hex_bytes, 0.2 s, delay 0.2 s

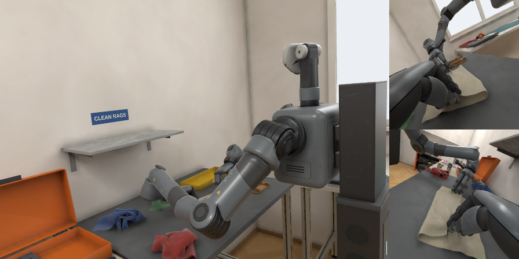R 116 465 1232, 0 91 -42, -78 -26 -57, 0, tips 15 43 124, 24 49 124, 6 55 127, -13 48 121. L -33 470 1070, 48 87 14, -60 44 -66, 0, tips 16 -41 124, 24 -55 126, 6 -51 127, -13 -48 121. Base. Camera 502, -1 13 99, 100 8 0

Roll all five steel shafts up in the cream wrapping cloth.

800800800800800800DD17E863987E82892882B8008F082F7E58A87F68008008007F17E680BDCB7E79CB87F81A6EE8348006EE8317E57587F6800800800
